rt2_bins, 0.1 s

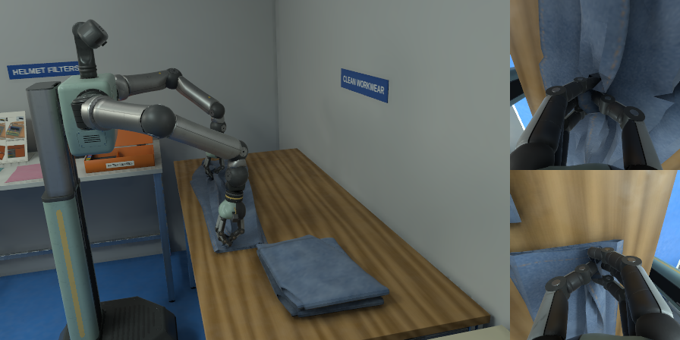R 481 -449 831, -18 0 -98, -98 0 18, 0, tips 0 -3 142, 23 -1 142, 0 13 147, -23 0 143. L 521 249 836, -17 0 -98, 98 0 -17, 0, tips 0 4 141, 23 -1 143, 0 -13 147, -23 -3 143. Base. Camera 294 -1874 1558, 19 93 -32, 98 -21 -5

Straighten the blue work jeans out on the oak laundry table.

0 128 128 129 127 126 128 255 128 128 128 128 128 128 128 128 128 128 128 128 128 128 129 128 126 129 255 128 128 128 128 128 128 128 128 128 128 128 128 128 128 128
